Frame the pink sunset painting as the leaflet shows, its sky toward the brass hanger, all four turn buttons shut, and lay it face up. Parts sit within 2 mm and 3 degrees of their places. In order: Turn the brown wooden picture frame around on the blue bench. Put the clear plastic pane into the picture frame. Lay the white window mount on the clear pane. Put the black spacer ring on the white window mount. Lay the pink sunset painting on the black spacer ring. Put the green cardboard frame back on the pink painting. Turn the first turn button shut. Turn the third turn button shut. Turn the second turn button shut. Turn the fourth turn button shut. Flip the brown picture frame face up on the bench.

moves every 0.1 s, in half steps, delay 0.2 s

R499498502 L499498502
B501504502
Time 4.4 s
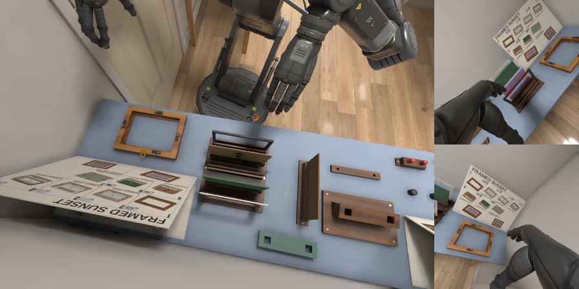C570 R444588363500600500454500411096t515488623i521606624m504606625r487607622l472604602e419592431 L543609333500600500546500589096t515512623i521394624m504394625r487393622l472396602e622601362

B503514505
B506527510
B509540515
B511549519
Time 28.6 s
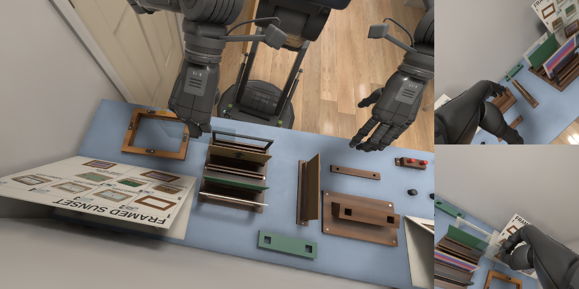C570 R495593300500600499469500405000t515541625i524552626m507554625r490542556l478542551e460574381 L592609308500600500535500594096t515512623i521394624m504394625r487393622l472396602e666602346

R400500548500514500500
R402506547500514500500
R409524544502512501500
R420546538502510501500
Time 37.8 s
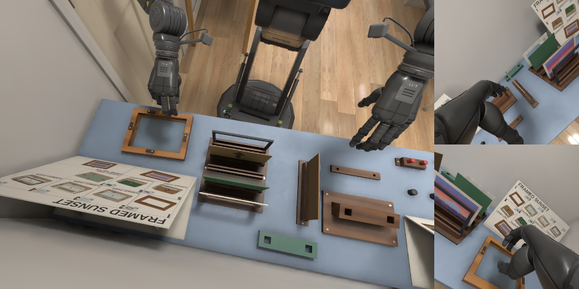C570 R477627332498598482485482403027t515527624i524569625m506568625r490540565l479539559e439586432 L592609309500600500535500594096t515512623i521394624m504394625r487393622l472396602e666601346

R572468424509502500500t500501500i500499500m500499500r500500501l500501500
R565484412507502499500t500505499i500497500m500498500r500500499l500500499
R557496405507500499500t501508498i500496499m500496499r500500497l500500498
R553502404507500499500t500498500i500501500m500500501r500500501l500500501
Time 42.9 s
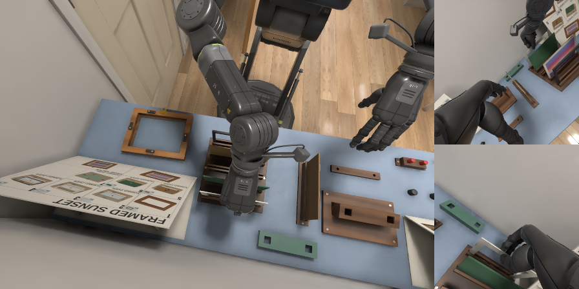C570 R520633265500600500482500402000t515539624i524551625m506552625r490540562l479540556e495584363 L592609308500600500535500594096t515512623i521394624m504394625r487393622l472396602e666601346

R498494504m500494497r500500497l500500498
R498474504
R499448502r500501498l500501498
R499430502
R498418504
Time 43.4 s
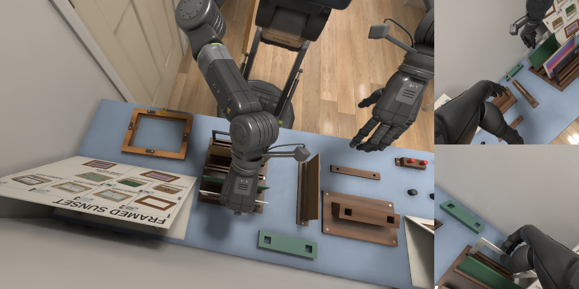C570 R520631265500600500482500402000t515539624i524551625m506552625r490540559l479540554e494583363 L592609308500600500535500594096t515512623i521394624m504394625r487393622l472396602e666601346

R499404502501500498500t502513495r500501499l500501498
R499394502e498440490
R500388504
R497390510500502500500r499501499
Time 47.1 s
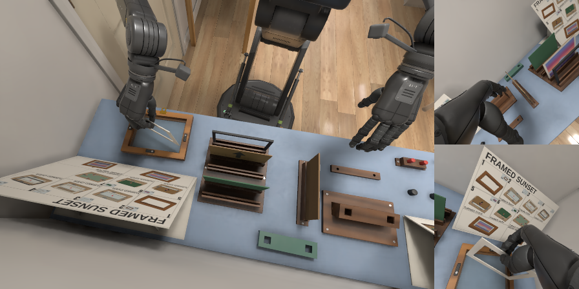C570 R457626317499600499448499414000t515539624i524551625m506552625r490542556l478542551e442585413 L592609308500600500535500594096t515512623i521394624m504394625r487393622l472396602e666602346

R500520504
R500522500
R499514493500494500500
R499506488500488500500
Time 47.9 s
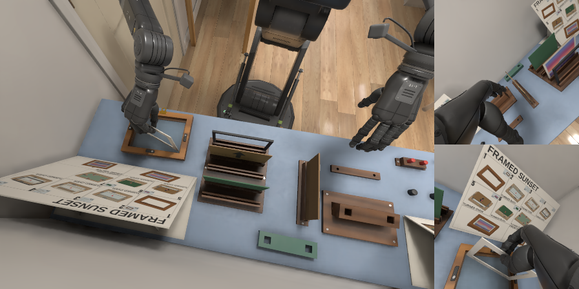C570 R456633315497600494454493412000t515539624i524551625m506552625r490542556l478542551e443588415 L592609308500600500535500594096t515512623i521394624m504394625r487393622l472396602e666602346

R496498485492468503500
R498500495487470504500
R501502507480474504500
R502502519474480503500
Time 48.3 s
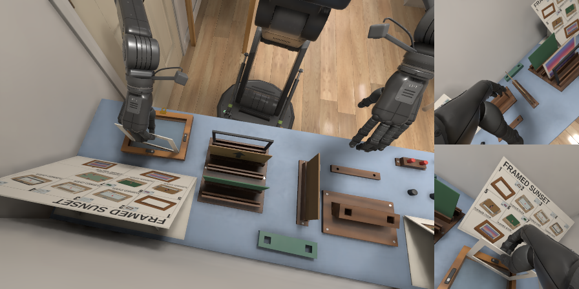C570 R456632310497599490474490404000t515539624i524551625m506552625r490542556l478542551e443588415 L592609308500600500535500594096t515512623i521394624m504394625r487393622l472396602e666602346

R504506531471490504500
R507508539467500504500
R508512542467502504500
R508514538471502504500
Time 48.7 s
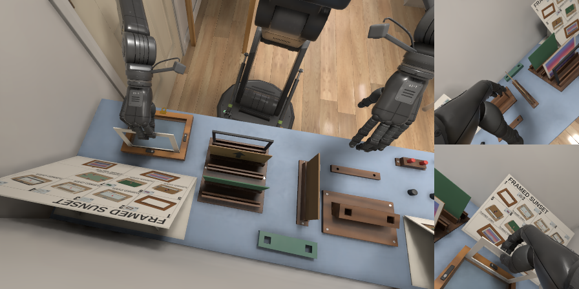C570 R456633313497596472489472405000t515539624i524552625m506552625r490542556l478542551e440589426 L592609308500600500535500594096t515512623i521394624m504394625r487393622l472396602e666602346

R506512528479502503500
R502508519486502502500t502510497i499495498m499495498r500501500e509516531
R502506514t501503499i500498499m500498499e504506520
R503506513t500499500i500501500m500501500r500499500e502502514
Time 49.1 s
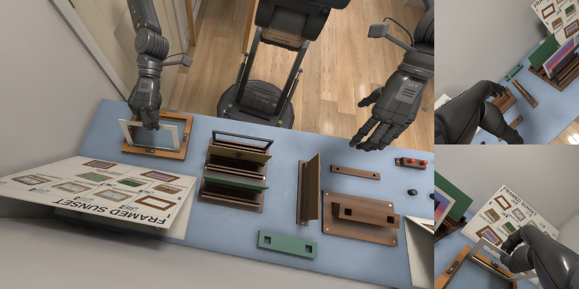C570 R458636320494588453488453413000t515539624i524552625m506552625r490542556l478542551e442595439 L592609309500600500535500594096t515512623i521394624m504394625r487393622l472396602e666602346

R503506513t500499500i500501500m500501500r500499500e501500512
R502500510t500499500i500502500m500502500e499498511
R503500513t500498500i500503500m500503500e499498511
R502500514i500502500m500502500e498496513
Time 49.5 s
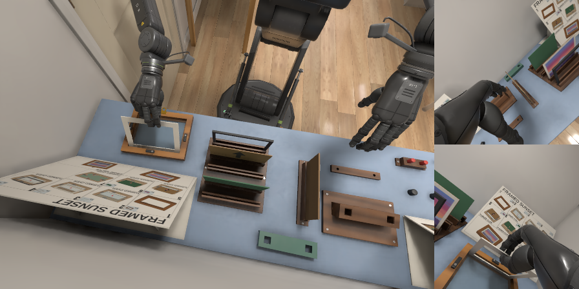C570 R458637324494587450488450414001t515537624i524553625m506553625r490542556l478542551e442595443 L592609308500600500535500594096t515512623i521394624m504394625r487393622l472396602e667601346

R503504517503500499500t500493500i500509500m500509500r500499502l500499502e496490509
R504510518508500497500t500498500i500504500m500504500r500499504l500499503e495486506
R504514518512500499500t500493500i499508500m500508500l501498506
R504518518513500500500t500497500i499503500m500503500r500500506l500499504
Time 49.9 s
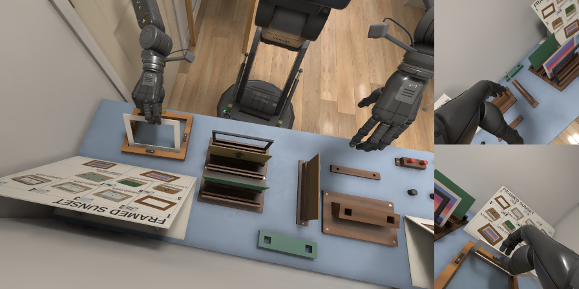C570 R458638326494587451488451414008t515534624i524557625m506557625r490541557l478542551e442594445 L592609308500600500535500594096t515512623i521394624m504394625r487393622l472396602e666602346

R504522515513500497500t500492500i500508500m500508500l500500502
R504522511513500497500t500498500i500503500m500503500r500500504l500500502
R504526511513500497500t500493500i500507500m500507500
R503526508512500499500t500497500i500503500m500503500r500500502
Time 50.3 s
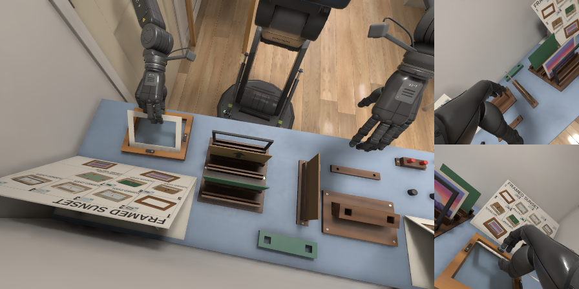C570 R459643331495592460487460409024t515527624i524566625m506566625r490540564l478540556e441592445 L592609308500600500535500594096t515512623i521394624m504394625r487393622l472396602e666601346

R502526505512500499500t500493500i500507500m500507500l501500502
R503526504513500497500t500497500i500503500m500502500
R502524501512500499500t500494500i500506500m500506500
R502522501509500500500t500497500i500502500m500502500l500499501
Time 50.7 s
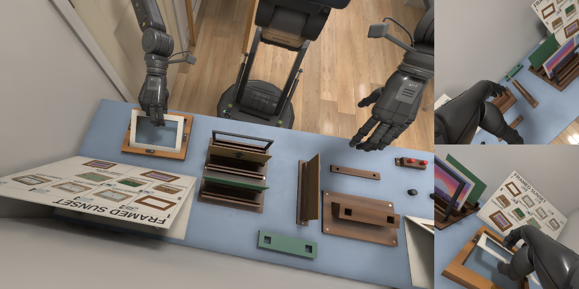C570 R460648333496595468487467406034t515522624i524571625m506571625r490540566l478540558e441592444 L592609308500600500535500594096t515512623i521394624m504394625r487393622l472396602e666601346

R501518498507500499500t500495500i500505500m500505500
R502512496505500498500
R503506499m500503500
R500502504
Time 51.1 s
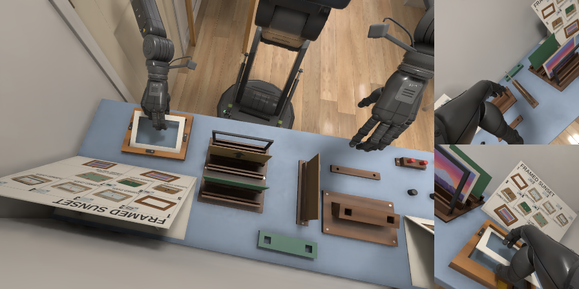C570 R460654333497597475487475404046t515516624i524577625m506577625r490540566l478539560e441593440 L592609308500600500535500594096t515512623i521394624m504394625r487393622l472396602e666601346

R499498506
R500498509
R502498510
R504498511
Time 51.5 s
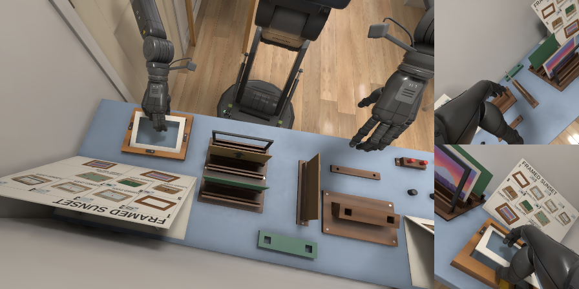C570 R460655333497597476486476404049t515515624i524578625m506579625r490540566l478539560e441593441 L592609308500600500535500594096t515512623i521394624m504394625r487393622l472396602e666601346

R503498513
R503498513
hold
hold
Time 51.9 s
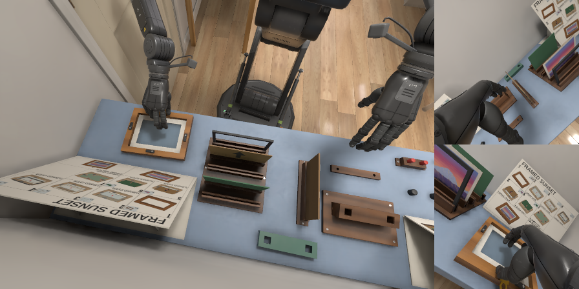C570 R460655336497597476486476404049t515515624i524578625m506579625r490540566l478539560e441593443 L592609308500600500535500594096t515512623i521394624m504394625r487393622l472396602e667601346

hold
hold
hold
R500500500
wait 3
R501474498502500501500
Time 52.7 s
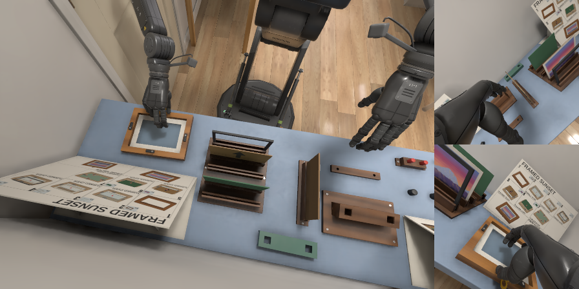C570 R460655336497597476486476404049t515515624i524578625m506579625r490540566l478539560e441592444 L592609308500600500535500594096t515512623i521394624m504394625r487393622l472396602e666601346

R504444497t500504500i500497500m500497500
R518422496504502500500t500509500i500492500m500492500
R537412494507502499500t500512500i500488500m500488500
R557412488510500498500t500504500i500499500m500498500r500500499l501500499
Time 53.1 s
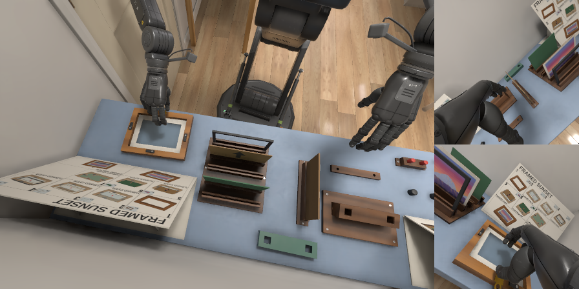C570 R462645336497597477486477404042t515518624i524575625m506575625r490540566l478539560e439588443 L592609308500600500535500594096t515512623i521394624m504394625r487393622l472396602e666601346

R573422483510500498500t500499500i500499500m500499500r500499500l501500500e499498444
R582430479510502498500t500502500i500497500m500497500r500499500
R587440474513502497500r500500501
R593452466513502497500
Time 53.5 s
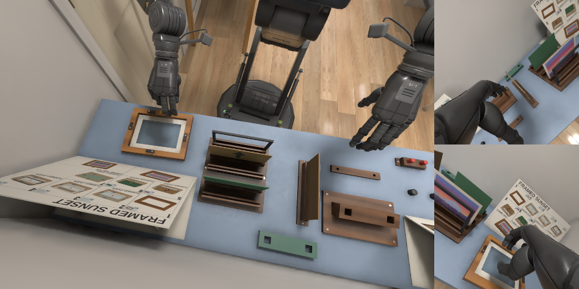C570 R474629334498599483485483403033t515522624i524571625m506571625r490540566l479539560e439587436 L592609309500600500535500594096t515512623i521394624m504394625r487393622l472396602e666601346

R596468461512502499500t500502500r500501500
R598486455512502499500t501507499i499496499m500496499r500500498l500501498
R598498451510502498500t500499500i500499500m500499500r500500499l500501500e558516388
R595504449510502498500t500504499i500497499m500498499r500500499l500500499
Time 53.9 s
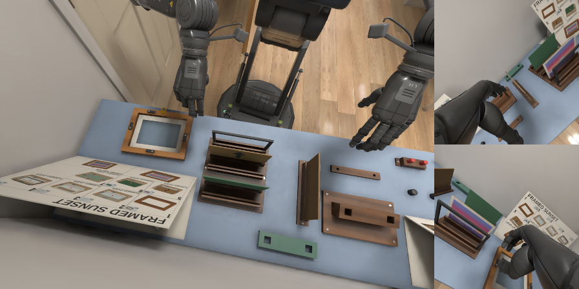C570 R498621325499600493483493402023t515528624i524565625m506566625r490540566l479539559e448594407 L592609308500600500535500594096t515512623i521394624m504394625r487393622l472396602e666601346

R594506451509500500500t500498501i500502501m500502501r500500501l500500501
R590506455504500500500m500502500
R581504460503500499500t500498501
R560502470
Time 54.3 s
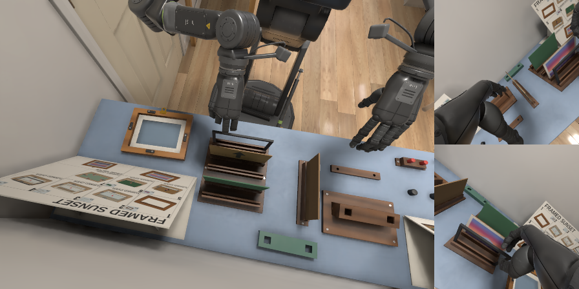C570 R516622316500600500483500402021t515529624i523565625m506565625r490540566l479539559e460595391 L592609308500600500535500594096t515512623i521394624m504394625r487393622l472396602e666602346

R539502481
R517500493
R504498500
hold
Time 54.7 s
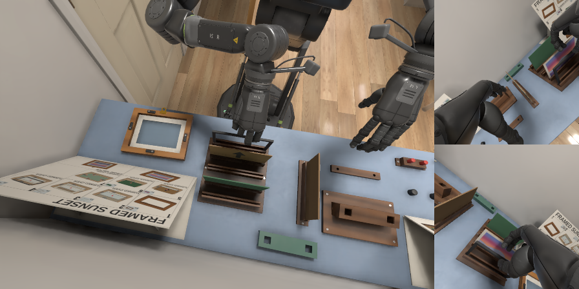C570 R528623309500600501482501402024t515527625i523566626m506566625r490540566l479539560e472596380 L592609308500600500535500594096t515512623i521394624m504394625r487393622l472396602e666602346

hold
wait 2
R499498502
R499504502
R499516502
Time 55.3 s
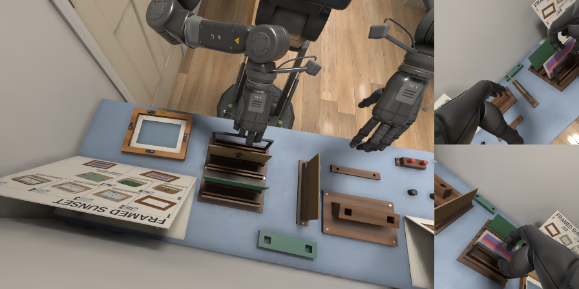C570 R529623309500600501482501402024t515527625i523566626m506566625r490540566l479539560e472596380 L592609308500600500535500594096t515512623i521394624m504394625r487393622l472396602e666602346

R499526502e499508506
R499530502e498508508
R501526503
R501522503498500499500
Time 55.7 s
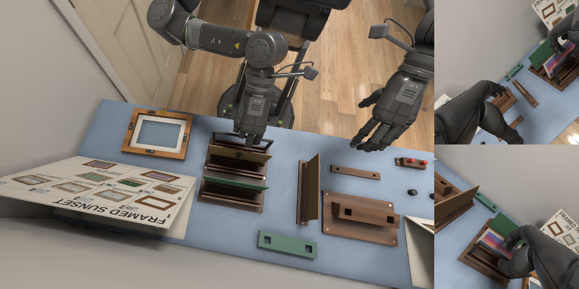C570 R529628309500600501482501402024t515527625i523566626m506566625r490540566l479539560e472598381 L592609308500600500535500594096t515512623i521394624m504394625r487393622l472396602e666602346

R499516502
hold
hold
Rt500504500i500496500m500498501
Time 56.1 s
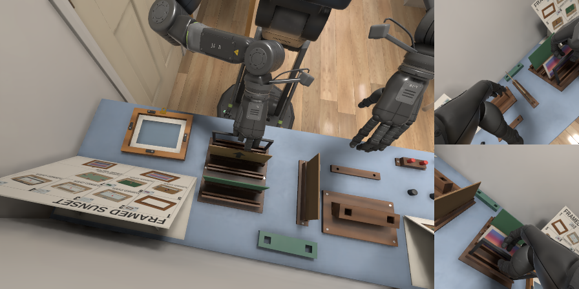C570 R529632309500600500482500402024t515527625i523566626m506566625r490540566l479539560e472600382 L592609308500600500535500594096t515512623i521394624m504394625r487393622l472396602e666601346

Rt500506500i500493500m500496501
Rt500506500m500495500
Rt500505500i500493500m500494500
Rt500505500i500493500m500494500
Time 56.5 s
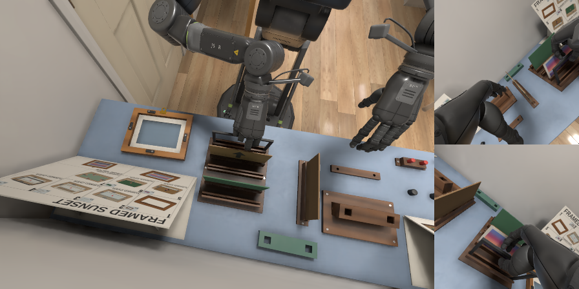C570 R529632309500600500482500402016t515531625i523561626m506564626r490540566l479539560e472600382 L592609308500600500535500594096t515512623i521394624m504394625r487393622l472396602e666601346

Rt500505500i500493500m500494500
Rt500505499i500494499m500494499
Rt500500499i500497499m500494500
Rt500504498i500495498m500499499
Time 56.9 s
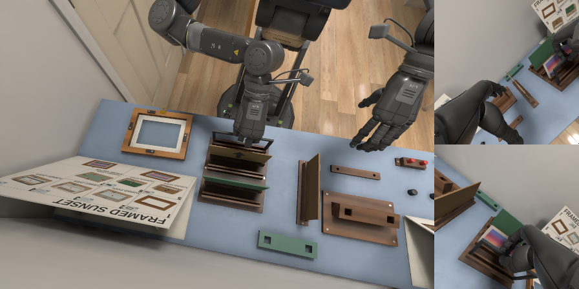C570 R529632309500600500482500402004t515536625i524554627m506555626r490540566l479539560e472600382 L592609308500600500535500594096t515512623i521394624m504394625r487393622l472396602e666601346

Rt501511497i499494498m500498498r500500498l500500499
Rt501517495i498492497m499497497r500500497l501500497
Rt501517494i497491497m499495497
Rr500500497l501500497
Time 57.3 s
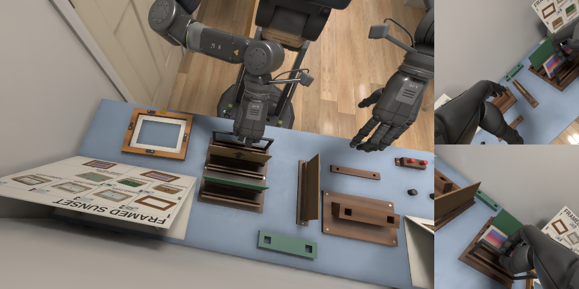C570 R529632309500600500482500402002t516537624i525553626m506554625r490540565l479539558e472600382 L592609308500600500535500594096t515512623i521394624m504394625r487393622l472396602e666601346

Rt501515495i497490496r500500497
Rl500500498
Rr500500497l500500498
hold
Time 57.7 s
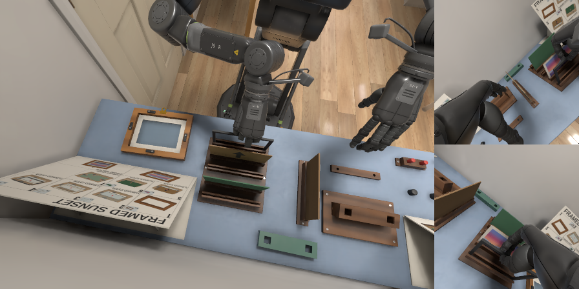C570 R529632309500600500482500402001t515537624i524553626m506554625r490540561l479540555e472600382 L592609308500600500535500594096t515512623i521394624m504394625r487393622l472396602e666601346

Rt502515495r500501497l500501498
hold
R498498504
R497496505m500495498r500501498l500501498
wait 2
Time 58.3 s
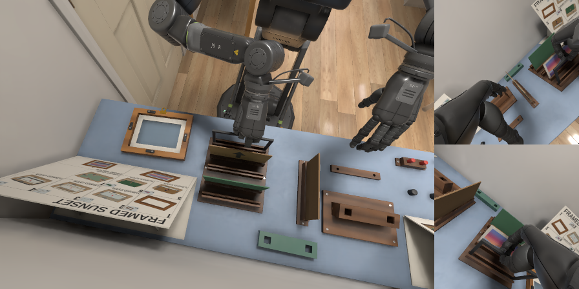C570 R529632309500600500482500402001t515537624i524553626m506554625r490541557l478541552e472600382 L592609308500600500535500594096t515512623i521394624m504394625r487393622l472396602e666601346

Rr499502499
hold
R499486502
R499464502
R499442502
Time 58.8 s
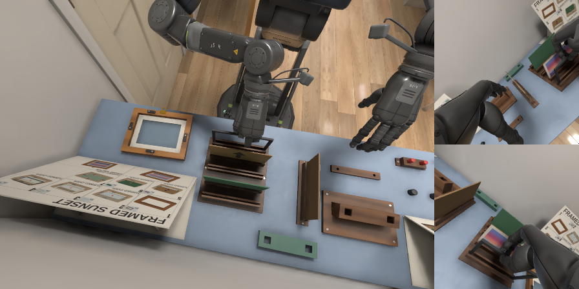C570 R529632309500600500482500402001t515537624i524553626m506554625r490543556l478541551e472600382 L592609308500600500535500594096t515512623i521394624m504394625r487393622l472396602e666601346

R499426502
R498414504
R496400503e499446470
R476404504500504500500
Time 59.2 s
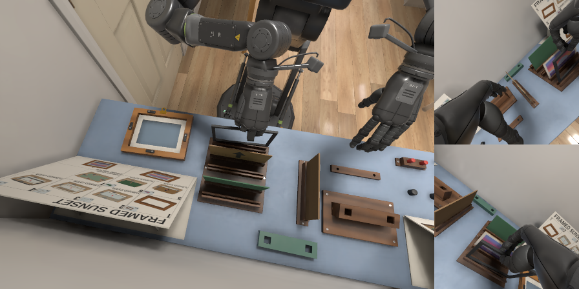C570 R529616309500600500482500402001t515537624i524553626m506554625r490543556l478541551e472593378 L592609308500600500535500594096t515512623i521394624m504394625r487393622l472396602e666601346

R442426509502508501500
R412450514500512500500
R398470516500514500500
R392482515500514500500
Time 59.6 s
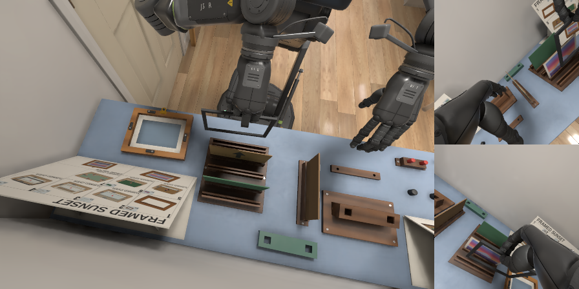C570 R518600310500600500477500403001t515537624i524553626m506554625r490543556l478541551e466585379 L592609308500600500535500594096t515512623i521394624m504394625r487393622l472396602e666602346

R392486515500514500500
R396486515500514500500e452486550
R394484516500516500500e454484551
R392484515500516500500e459484551
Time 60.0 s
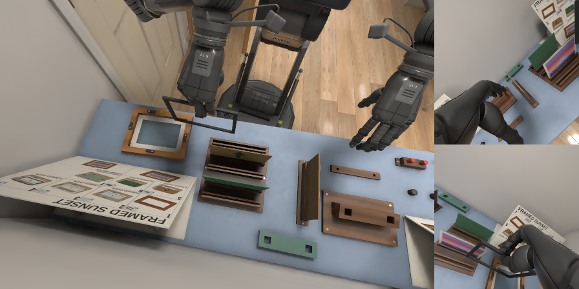C570 R494596313500600500466500406001t515537624i524553626m506554625r490543556l478541551e455583389 L592609308500600500535500594096t515512623i521394624m504394625r487393622l472396602e666602346

R392488515501514503500
R394500514499514502500
R401522515500514500500
R416548511500512500500
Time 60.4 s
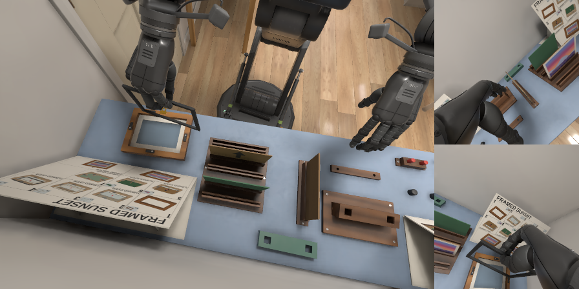C570 R473594315500600500457500410001t515537624i524553626m506554625r490543556l478541551e448580398 L592609308500600500535500594096t515512623i521394624m504394625r487393622l472396602e666601346

R445576508499508502500
R470594505
R489594504500502500500
R499578502
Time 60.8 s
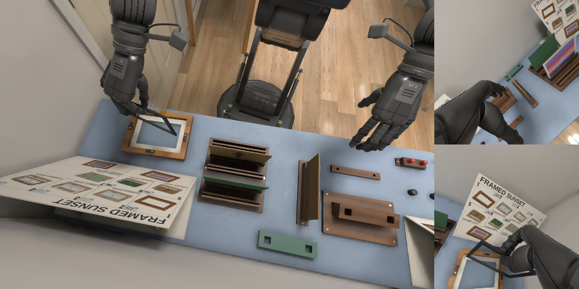C570 R457610317500600500451500413001t515537624i524553626m506554625r490543556l478541551e444586410 L592609308500600500535500594096t515512623i521394624m504394625r487393622l472396602e666602346

R501554503
R502532501
R502512501
hold
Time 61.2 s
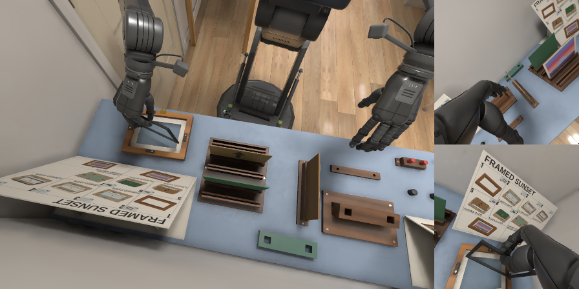C570 R457624317500600500450500413001t515537624i524553626m506554625r490543556l478541551e445592413 L592609308500600500535500594096t515512623i521394624m504394625r487393622l472396602e666602346

R501498503
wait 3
Rt503516495
hold
R503498499
hold
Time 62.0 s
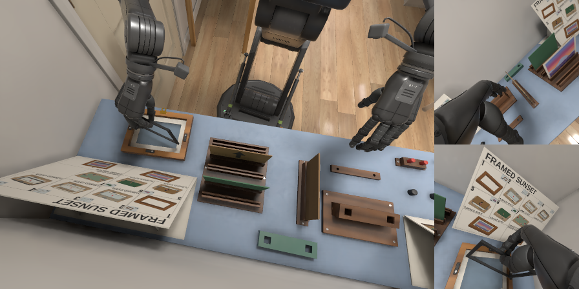C570 R457624317500600500450500413001t515538624i524553626m506554625r490543556l478541551e445592413 L592609308500600500535500594096t515512623i521394624m504394625r487393622l472396602e666602346

hold
hold
R502502505496508503500
R503506508494514504500
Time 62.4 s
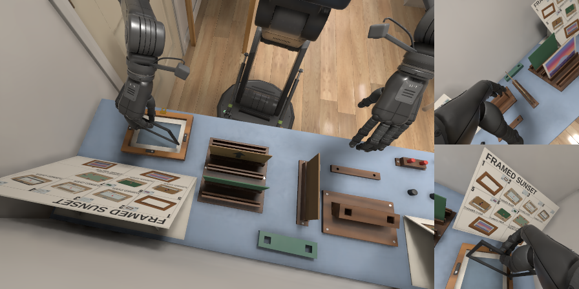C570 R457624317500600500450500413001t515538625i524553626m506555625r490543556l478541551e445592413 L592609308500600500535500594096t515512623i521394624m504394625r487393622l472396602e666602346

R502508510495518506500e500504504
R501510507495516506500
R501514503496510503500
R500520500
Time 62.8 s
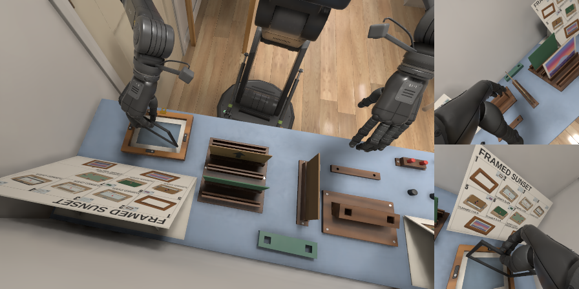C570 R457626318496600496440494420001t515538625i524553626m506555625r490543556l478541551e446593413 L592609308500600500535500594096t515512623i521394624m504394625r487393622l472396602e666602346

R500516496500496500500
R500510491500490500500
R499504484500482500500
R500498478497474501500
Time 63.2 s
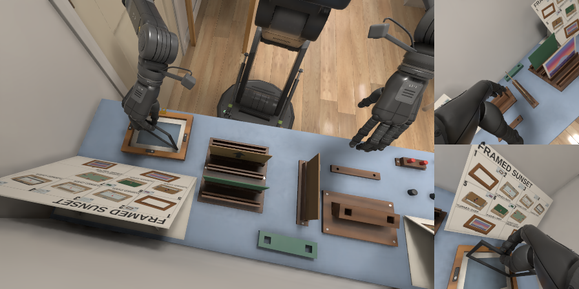C570 R457630317496600496442494419001t515538625i524553626m506555625r490543556l478541551e446595413 L592609308500600500535500594096t515512623i521394624m504394625r487393622l472396602e666602346

R499496475497468501500
R496498476497466501500
R499498484493466501500
R500498496487468503500
